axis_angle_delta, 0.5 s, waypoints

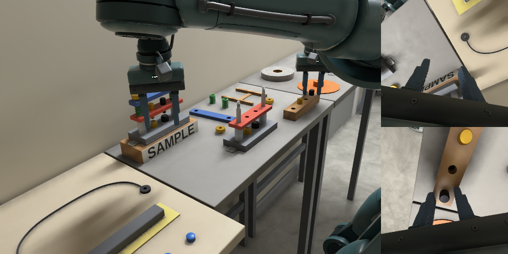R 337 -297 44, 0 0 -100, 87 49 0, 33. L 430 289 152, 0 0 -100, 71 71 0, 51. Base. Camera -59 717 456, 61 -65 -45, -75 -66 -7

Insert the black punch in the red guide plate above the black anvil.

right position: 0.0 0.0 0.0; gripper: 0.0
left position: 0.0 0.0 0.0
base: 0.0 0.0 0.0
